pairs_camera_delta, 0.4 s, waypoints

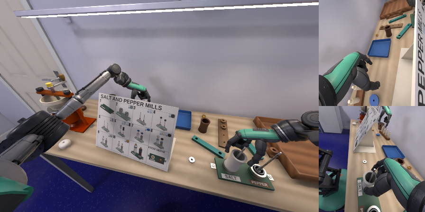R 296 186 397, -26 92 30, -73 -39 56, 39, tips 15 10 124, 15 83 126, 7 44 70, -10 41 62, -21 39 56. L -99 -13 610, 9 88 46, -92 25 -30, 41, tips 15 -8 124, 15 -85 126, 6 -43 74, -10 -40 66, -22 -39 59. Base. Camera 509, -2 -80 -60

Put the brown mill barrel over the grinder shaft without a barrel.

R: position x=+18 y=-41 z=+10 rotation rx=+0.2 ry=+3.1 rz=+2.4 grip=+1 thumb thumb_x=+0 thumb_y=-1 thumb_z=+0 index index_x=+0 index_y=+2 index_z=+0 middle middle_x=+0 middle_y=+0 middle_z=+4 ring ring_x=+0 ring_y=+0 ring_z=+3 little little_x=+0 little_y=+0 little_z=+3 | L: position x=+0 y=+0 z=+0 grip=+1 thumb thumb_x=+0 thumb_y=+0 thumb_z=+0 index index_x=+0 index_y=+0 index_z=+0 middle middle_x=+0 middle_y=+0 middle_z=+0 ring ring_x=+0 ring_y=+0 ring_z=+0 little little_x=+0 little_y=+0 little_z=+0 | base forward=+0 left=+0 turn_left=+0.0
